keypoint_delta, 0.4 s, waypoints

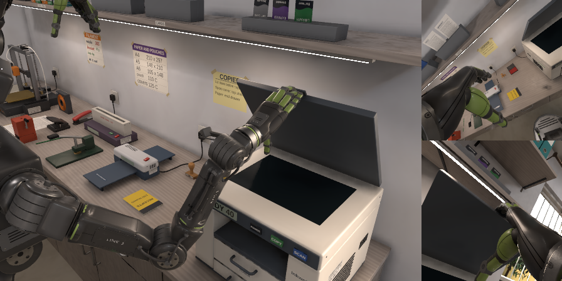R 185 348 827, 64 46 62, 33 -89 32, 96, tips 15 -36 106, 21 131 106, 4 130 108, -14 126 107, -31 124 85. L -357 135 945, 0 100 0, -70 0 -72, 96, tips 15 12 123, 21 -106 124, 4 -106 125, -13 -107 122, -28 -104 102. Camera 1665, 0 44 90, 100 0 0

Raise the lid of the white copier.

R560479571525477513507464491t499500500i501495503m500503499r501504498l500501499 L501500501500500499499501499
